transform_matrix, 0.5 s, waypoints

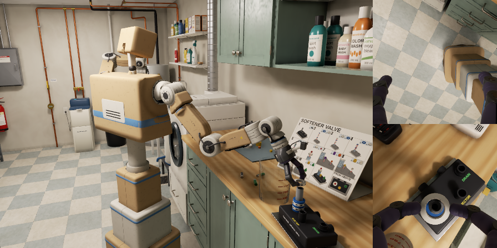R 95 -851 160, 3 -54 -84, -100 -6 0, 36, tips 0 -26 130, 0 27 130. L 365 366 276, 0 0 -100, 0 -100 0, 126, tips 0 75 146, 0 -74 147. Base. Camera -859 -1179 642, 71 66 -26, 68 -74 -2
right matrix: 0.052 -0.998 0.035 0.095 -0.841 -0.062 -0.537 -0.851 0.538 -0.001 -0.843 0.160; gripper: 0.036; thumb: 0.000 -0.026 0.130; index: 0.000 0.027 0.130
left matrix: 1.000 -0.001 -0.002 0.365 -0.001 -1.000 0.001 0.366 -0.002 -0.001 -1.000 0.276; gripper: 0.126; thumb: 0.000 0.075 0.146; index: 0.000 -0.074 0.147
base: 0.000 0.000 0.000

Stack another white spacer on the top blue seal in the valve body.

right matrix: 0.045 -0.999 0.030 0.093 -0.840 -0.054 -0.540 -0.854 0.541 -0.001 -0.841 0.153; gripper: 0.021; thumb: 0.000 -0.024 0.129; index: 0.000 0.023 0.129
left matrix: 1.000 -0.001 0.000 0.365 -0.001 -1.000 0.000 0.366 0.000 0.000 -1.000 0.276
base: 0.000 0.000 -0.001
